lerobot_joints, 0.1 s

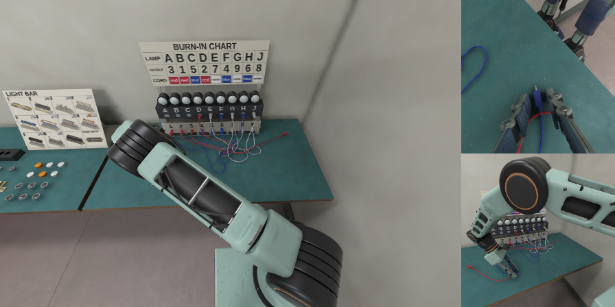R joints -57 68 -23 64 9 78 150, 426 316 25, -18 -47 -86, -93 36 0, 30. Torso joints 356. Camera -3 130 708, 64 -4 -77, -6 -100 0
{"j1.pos": -57.2, "j2.pos": 68.4, "j3.pos": -23.3, "j4.pos": 64.0, "j5.pos": 8.7, "j6.pos": 78.0, "j7.pos": 149.5, "grip.pos": 22, "t1.pos": 355.9}

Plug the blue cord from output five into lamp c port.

{"j1.pos": -57.2, "j2.pos": 68.4, "j3.pos": -23.3, "j4.pos": 63.8, "j5.pos": 8.7, "j6.pos": 78.2, "j7.pos": 149.6, "grip.pos": 14, "t1.pos": 355.9}
